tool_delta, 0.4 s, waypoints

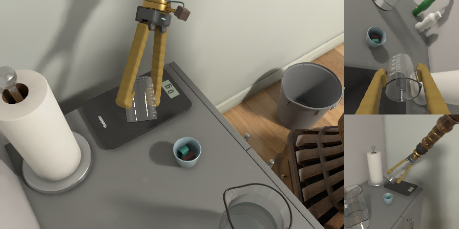R -89 705 513, -21 71 -68, -56 -65 -51, 86. Camera 844, -1 83 55, 100 1 0

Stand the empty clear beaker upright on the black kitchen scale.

R458487492534476469490
